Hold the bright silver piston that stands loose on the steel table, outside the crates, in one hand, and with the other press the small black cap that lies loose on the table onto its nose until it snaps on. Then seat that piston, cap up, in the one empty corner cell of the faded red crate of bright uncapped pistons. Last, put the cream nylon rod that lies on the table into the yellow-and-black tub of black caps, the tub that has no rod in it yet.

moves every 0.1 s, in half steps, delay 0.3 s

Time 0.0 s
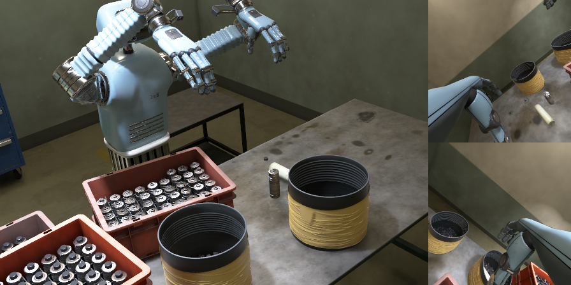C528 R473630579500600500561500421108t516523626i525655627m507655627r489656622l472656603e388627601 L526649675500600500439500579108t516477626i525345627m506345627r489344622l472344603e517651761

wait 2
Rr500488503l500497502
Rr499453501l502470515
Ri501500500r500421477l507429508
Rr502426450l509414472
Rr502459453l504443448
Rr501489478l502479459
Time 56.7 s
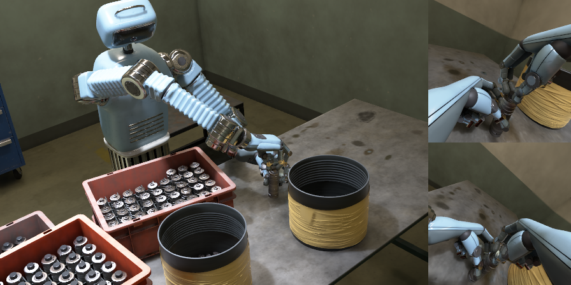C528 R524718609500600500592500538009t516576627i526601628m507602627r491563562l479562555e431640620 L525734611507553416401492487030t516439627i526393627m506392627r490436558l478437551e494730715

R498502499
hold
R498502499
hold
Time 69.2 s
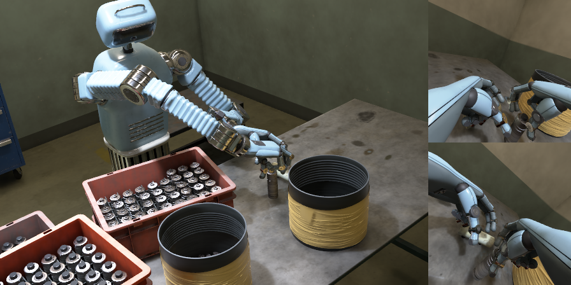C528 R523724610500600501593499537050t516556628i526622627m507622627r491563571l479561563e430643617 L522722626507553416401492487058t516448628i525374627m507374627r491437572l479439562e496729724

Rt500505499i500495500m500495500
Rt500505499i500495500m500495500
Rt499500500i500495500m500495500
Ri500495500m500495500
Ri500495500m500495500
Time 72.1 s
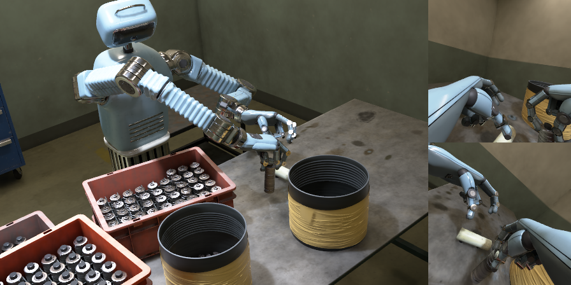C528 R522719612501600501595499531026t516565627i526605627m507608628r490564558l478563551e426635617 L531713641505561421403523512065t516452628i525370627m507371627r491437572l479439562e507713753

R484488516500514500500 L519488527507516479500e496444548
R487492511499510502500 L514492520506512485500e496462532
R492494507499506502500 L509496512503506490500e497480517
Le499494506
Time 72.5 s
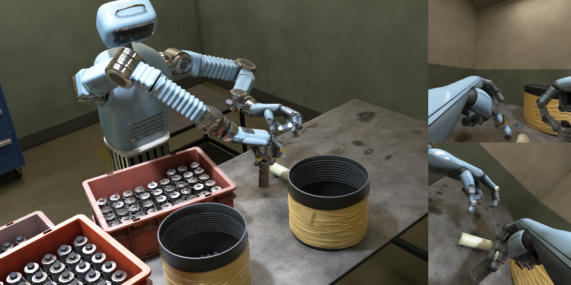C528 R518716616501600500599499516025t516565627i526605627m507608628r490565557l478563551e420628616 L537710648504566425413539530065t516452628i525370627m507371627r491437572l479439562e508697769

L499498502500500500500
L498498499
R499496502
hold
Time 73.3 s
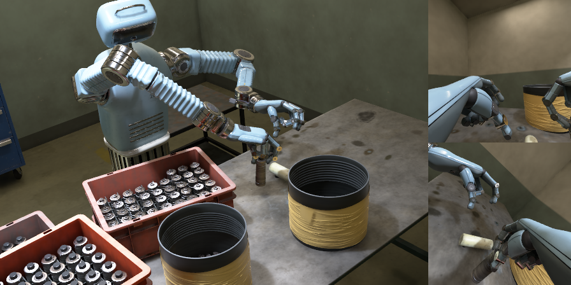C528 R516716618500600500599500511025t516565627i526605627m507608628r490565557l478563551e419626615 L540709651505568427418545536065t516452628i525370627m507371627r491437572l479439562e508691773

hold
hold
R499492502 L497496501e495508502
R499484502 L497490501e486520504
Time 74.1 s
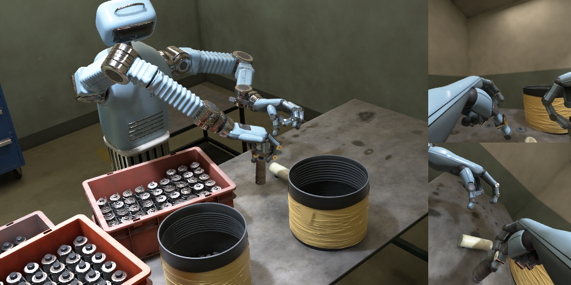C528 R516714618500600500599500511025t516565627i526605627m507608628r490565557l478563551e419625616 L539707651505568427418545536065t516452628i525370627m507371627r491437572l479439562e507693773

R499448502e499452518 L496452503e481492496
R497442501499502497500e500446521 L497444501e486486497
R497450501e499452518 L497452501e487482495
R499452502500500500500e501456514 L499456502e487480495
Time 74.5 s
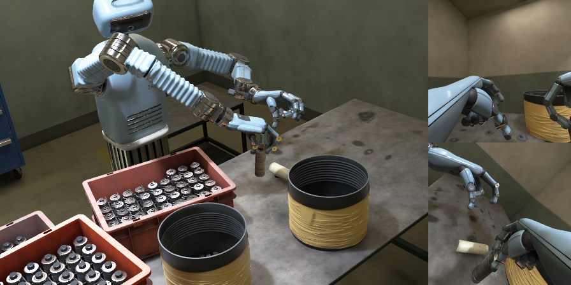C528 R516706618501600500599499511025t516565627i526605627m507608628r490565557l478563551e419618618 L539698651505568427418545536065t516452628i525370627m507371627r491437572l479439562e502694773

R497456501e502458513 L500458500e487480495
R498454499e502458513 L500458500e489476496
R497454501e500458512 L497458501e489476496
R500452500e500458512 L497456501e490476494
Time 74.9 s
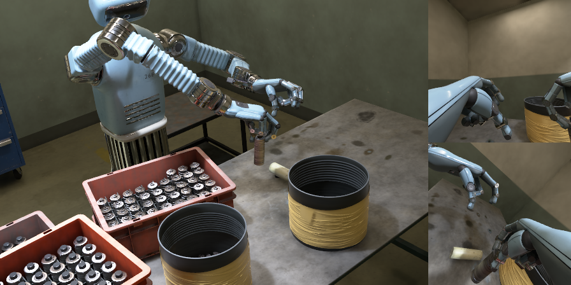C528 R516695618501600500599499510025t516565627i526605627m507608628r490565557l478563551e418608621 L539688651505568427418545536065t516452628i525370627m507371627r491437572l479439562e499690773

R500456500e501460510 L497458501e491474495
R497456501e501458510 L499458502e491472495
R497456501e500458509 L499460502e490474494
R500456500e501460507 L497460501e490474494
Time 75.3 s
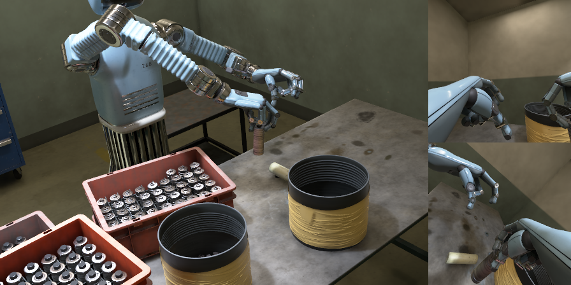C528 R516686618501600500599499510025t516565627i526605627m507608628r490565557l478563551e419599624 L539678651505568427418545536065t516452628i525370627m507371627r491437572l479439562e497685771

R499456502e501460510 L498458499e491472495
R497454501e500458509 L498458499e491472495
R497454501e501458507 L499458502e491472495
R499456502e501462507 L499460502e491472495
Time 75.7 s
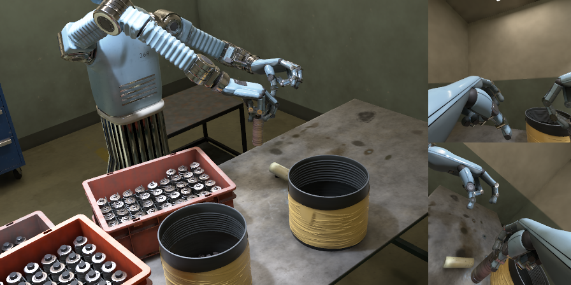C528 R516677618501600500599499510025t516565627i526605627m507608628r490565557l478563551e419591625 L539670651505568427418545536065t516452628i525370627m507371627r491437572l479439562e495679771

R499460502e502464505 L497464501e491472495
R498458499e502462505 L498462499e491472495
R498454499e501458507 L498458499e491472492
R498454499e502458505 L497458501e490472494
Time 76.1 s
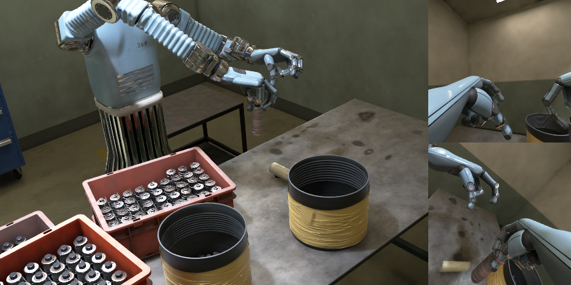C528 R516668618501600500599499510025t516565627i526605627m507608628r490565557l478563551e419582627 L539661651505568427418545536065t516452628i525370627m507371627r491437572l479439562e493672769

R497456501e502460505 L499458502e490470494
R499456502e500458504 L499458502e491470492
R499454502e502458505 L497458501e491472492
R497454501e502458505 L497458501e491474492
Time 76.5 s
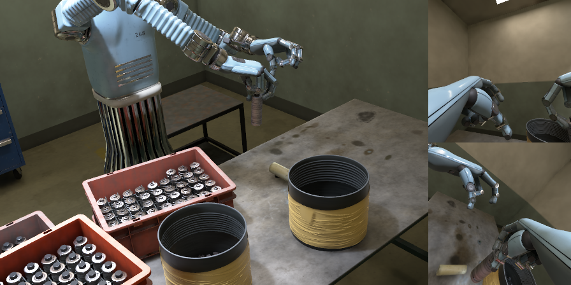C528 R516659618501600500599499510025t516565627i526605627m507608628r490565557l478563551e419574628 L539652651505568427418545536065t516452628i525370627m507371627r491437572l479439562e491666768

R497456501e500460504 L499460502e489474491
R499458502e501462503 L500462500e487474490
R500462500e502464501 L498468499e484476491
R498470499e501470498 L497472501e482480492
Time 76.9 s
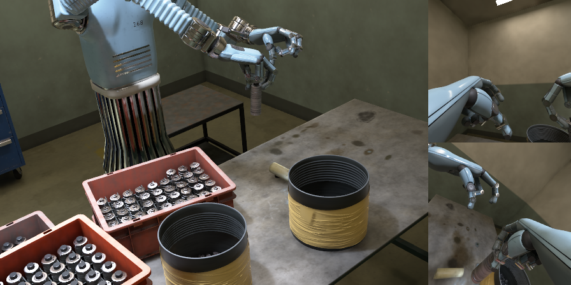C528 R516651618501600500599499510025t516565627i526605627m507608628r490565557l478563551e419565629 L539643651505568427418545536065t516452628i525370627m507371627r491437572l479439562e489660767

R497478501e501478498 L497482501e483492490
R497486501e500490500 L499490502e488502489
Re500498500 L499496502e493506492
Le498504495
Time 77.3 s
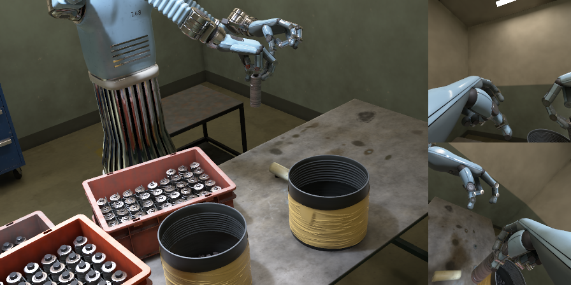C528 R516644618501600500599499510025t516565627i526605627m507608628r490565557l478563551e419558628 L539637651505568427418545536065t516452628i525370627m507371627r491437572l479439562e486654765

L497496501500500500500
L497496501
hold
R491498500 L498496499502502497500
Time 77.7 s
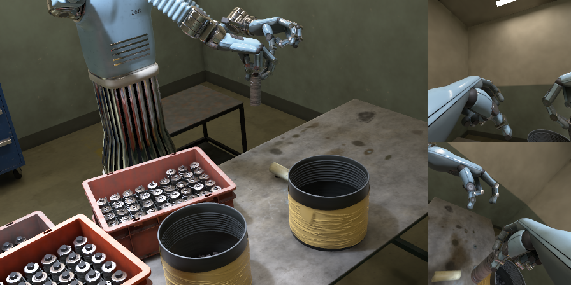C528 R516644618501600500599499510025t516565627i526605627m507608628r490565557l478563551e419557628 L539636651505568427418545536065t516452628i525370627m507371627r491437572l479439562e484655763

R482504495502502501500t502514498m499487495 L496496500504506493500
R466510488502504501500 L494496499505510487500
R449518480499506502500 L492494498506516481500
R433526476499508502500 L489494496509520475500
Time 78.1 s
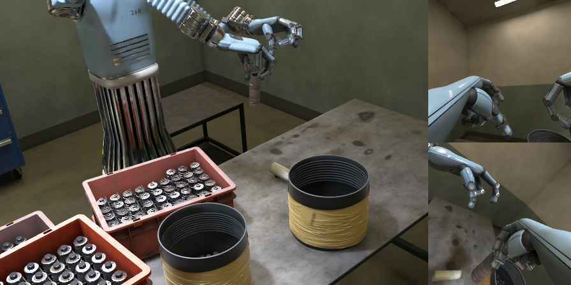C528 R515644617501600500599499510025t516565627i526605627m507608628r490565557l478563551e418557627 L539636651505569427419546537065t516452628i525370627m507371627r491437572l479439562e484655764

R422532472502510501500 L487494495510522474500
R417534472502512501500 L487492495510522474500
R414536472499510502500 L489492496511522472500
R414536477500510500500 L489492499510522471500
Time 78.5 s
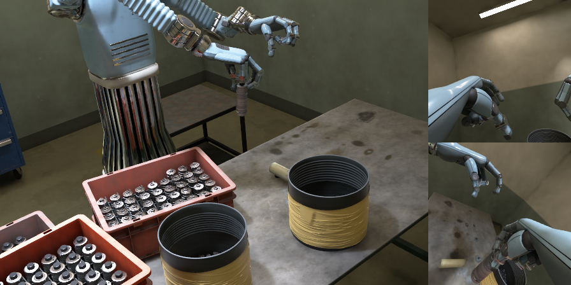C528 R503650613500600500600500505025t517566628i526605627m506608628r490565557l478563551e410558619 L538635650508572431433555550065t516452628i525370627m507371627r491437572l479439562e488649769

R415534480502510501500 L489492499509524473500
R415534480502510501500 L489492496510524474500
R414534481500510500500e400556474 L489492496511522472500
R411534482500510500500e400558483 L489494496511522472500
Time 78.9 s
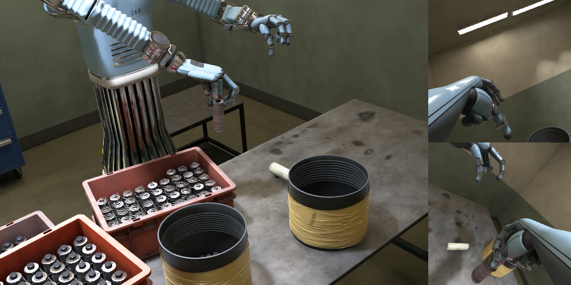C528 R484659606500600500600500495025t517566628i526605627m506608628r490565557l478563551e389567606 L536634649512575435456563564065t516452628i525370627m507371627r491437572l479439562e495637775

R411532482502510501500e403552493 L489492496511522472500
R412530485502510501500e402548502 L488492498510522474500
R411528487500510500500 L490494497510522474500
R409524486500510500500e410534518 L489494496511522472500
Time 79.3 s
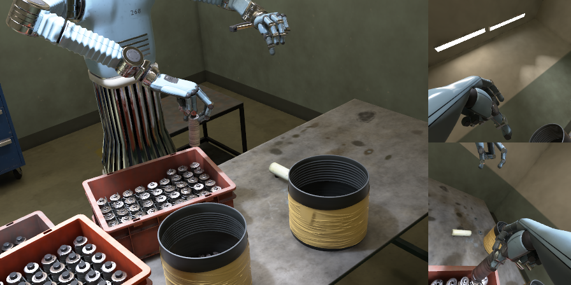C528 R465667602500600500599500487025t517566628i526605627m506608628r490565557l478563551e367580600 L534633648518577439482563575065t516452628i525370627m507371627r491437572l479439562e502623777

R408524487502510501500e407534526 L489494496511522472500e513464493
R408522487502510501500e411526532 L488494498510524474500e518440485
R407518489500510500500e418514536 L488496498514524471500e519428483
R407512489500508500500e421506543 L492490498512522470500e514438483
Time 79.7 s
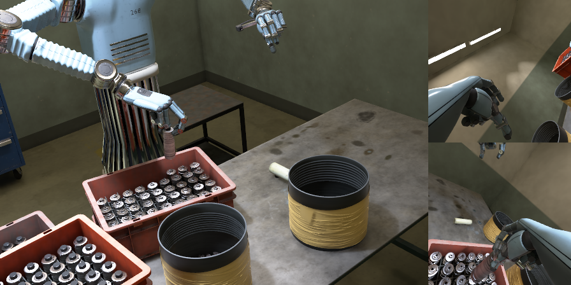C528 R446673598500600500598500479025t517566628i526605627m506608628r490565557l478563551e346590602 L532632647524577442508558581065t516452628i525370627m507371627r491437572l479439562e507609776

R405506493500506500500t500513497i497490498 L489496499511522472500e512454479
R407502494499506502500 L489494499510522474500
R409500495501508503500e443472544 L489494499510522474500
R415502496 L490494497511522472500
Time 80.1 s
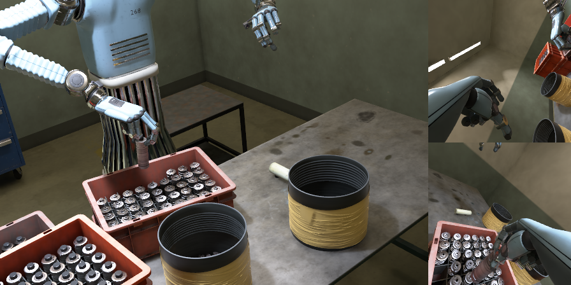C528 R425678595500600501596500473025t517566628i526605627m506608628r490565557l478563551e326594610 L530631646531577444534546582065t516452628i525370627m507371627r491437572l479439562e511598772

R423506498501504503500 L489494496511524472500
R435510498502504505500 L490494497511524472500
R444516501503504506500 L490496497511522472500
R453516501503502506500 L490496497510522474500
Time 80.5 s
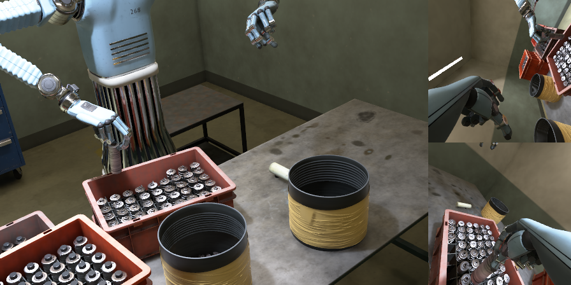C528 R405679594499600501595501469025t517565628i525605628m506608627r490565557l478563551e314588620 L527630645537574444556530577065t516452628i525370627m507371627r491437572l479439562e513590768

R460514502502502505500 L489494499509520475500
R467510502502502505500 L491496500509516480500
R475508504 L493496501506512485500
R487502502501500503500 L497498501503508490500
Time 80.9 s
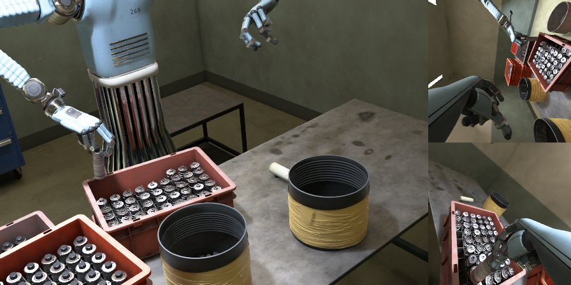C528 R393683593495600503594505467025t517565628i525605628m506608627r490565557l478563551e310584624 L526629644543570443573510567065t516452628i525370627m507371627r491437572l479439562e514585764

Rt499514497m501488496
hold
hold
hold
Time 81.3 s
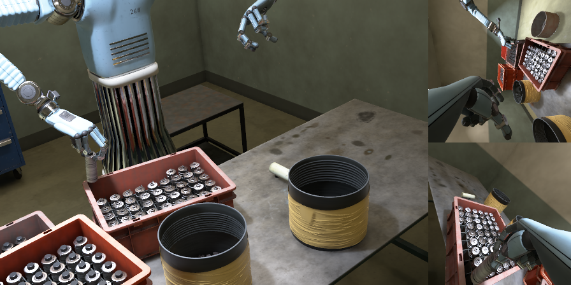C528 R389685594493600504594508466025t517565628i525605628m506608627r490565557l478563551e309583625 L525628644545568442579500562065t516452628i525370627m507371627r491437572l479439562e515583762

hold
R503500504498500499500
R504504505497500496500
R503514506497500496500
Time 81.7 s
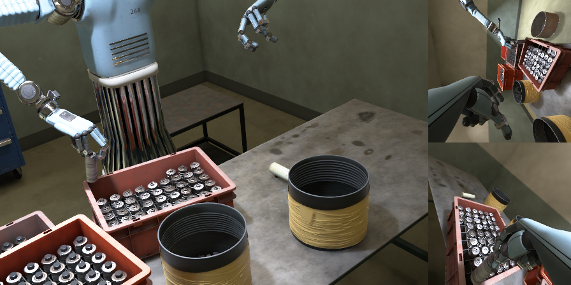C528 R389685594493600504594508466025t515565628i525605628m507608627r490565557l478563551e310583624 L525628644545568442579500562065t516452628i525370627m507371627r491437572l479439562e515583762

R504524505497500496500
R503536504
R502546501
R503548499499500502500
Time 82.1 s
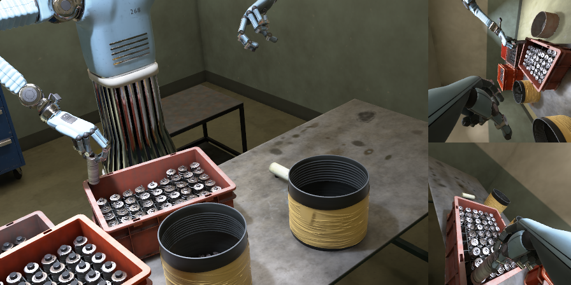C528 R390688594495600502594505466025t515565628i525605628m507608627r490565557l478563551e308587626 L525628644545568442579500562065t516452628i525370627m507371627r491437572l479439562e515583761

R500544500
R500534500
R499528502501500503500
R499524502
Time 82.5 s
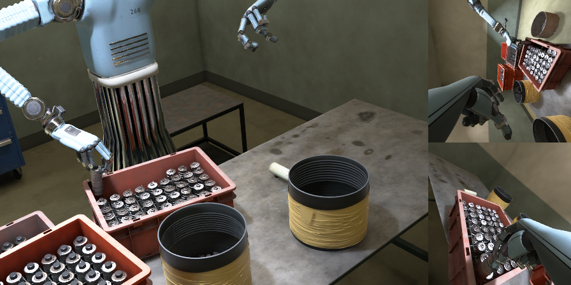C528 R390698594495600502594505466025t515565628i525605628m507608627r490565557l478563551e307598626 L525628644545568442579500562065t516452628i525370627m507371627r491437572l479439562e515583761

R502522501
R500526500
R500528500
R499530502
